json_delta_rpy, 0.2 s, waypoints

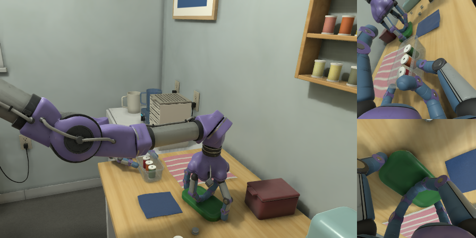R 692 -465 24, 1 7 -100, 12 99 7, 159, tips 0 -95 178, 7 0 167, 0 84 183, -7 0 167. L 656 -151 37, 6 -95 -31, -100 -8 4, 90, tips 0 12 179, 115 0 177, 0 -98 179, 26 0 113. Camera 71 -906 576, 69 64 -34, 69 -72 6

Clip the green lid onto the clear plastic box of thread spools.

{"right": {"position": {"x": 0.1, "y": 0.1, "z": 0.1}, "grip": 0.74, "thumb": {"thumb_x": 0.0, "thumb_y": 6.3, "thumb_z": 1.1}, "index": {"index_x": -11.3, "index_y": 0.0, "index_z": -8.1}, "middle": {"middle_x": 0.0, "middle_y": -4.8, "middle_z": 0.0}, "ring": {"ring_x": 11.3, "ring_y": 0.0, "ring_z": -8.1}}, "left": {"grip": 0.39, "thumb": {"thumb_x": 0.0, "thumb_y": 0.5, "thumb_z": -0.3}, "index": {"index_x": 0.4, "index_y": 0.0, "index_z": 0.2}, "middle": {"middle_x": 0.0, "middle_y": 16.0, "middle_z": 2.0}, "ring": {"ring_x": 0.0, "ring_y": 0.0, "ring_z": -0.2}}}
